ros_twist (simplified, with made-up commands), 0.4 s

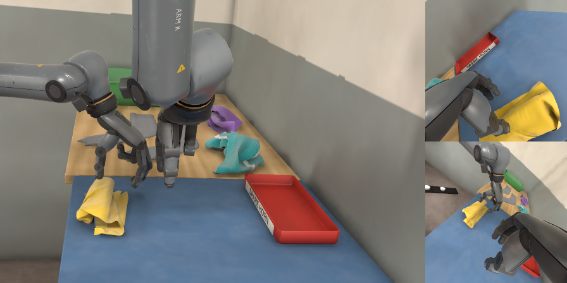R 446 -16 191, 0 1 -100, 25 97 1, 40, tips 17 18 124, 26 75 124, 6 75 124, -13 40 67. L 431 242 79, -15 3 -99, -96 25 15, 56, tips 17 -9 124, 27 -81 125, 6 -81 125, -13 -40 66. Camera 183 -753 494, 39 87 -30, 92 -38 10

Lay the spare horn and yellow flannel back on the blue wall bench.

right_twist: {linear: {x: 0.000, y: 0.000, z: 0.000}, angular: {x: 0.00, y: 0.00, z: 0.00}}
right_gripper: {position: 0.040}
right_thumb: {thumb_x: 0.000, thumb_y: 0.000, thumb_z: 0.000}
right_index: {index_x: 0.000, index_y: 0.000, index_z: 0.000}
right_middle: {middle_x: 0.000, middle_y: 0.000, middle_z: 0.000}
right_ring: {ring_x: 0.000, ring_y: 0.000, ring_z: 0.000}
left_twist: {linear: {x: -0.045, y: 0.002, z: -0.009}, angular: {x: -0.03, y: -0.13, z: -0.08}}
left_gripper: {position: 0.066}
left_thumb: {thumb_x: 0.000, thumb_y: 0.000, thumb_z: 0.000}
left_index: {index_x: 0.001, index_y: -0.007, index_z: -0.001}
left_middle: {middle_x: 0.000, middle_y: -0.007, middle_z: 0.000}
left_ring: {ring_x: 0.000, ring_y: 0.000, ring_z: 0.000}
